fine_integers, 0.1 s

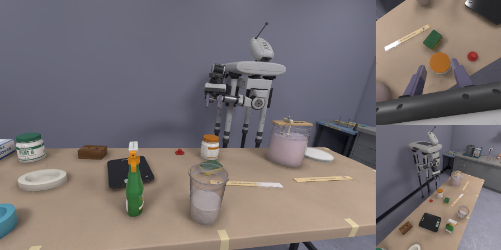R 628 -464 276, 53 -20 -82, -35 -94 -1, 50. Base. Camera 1499 -727 421, -95 15 -28, 14 99 6
62802,-46392,27612,28568,-5249,8942,4987,0,0,0

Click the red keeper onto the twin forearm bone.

62089,-50967,24206,28127,-6017,8893,4987,8,-16,0
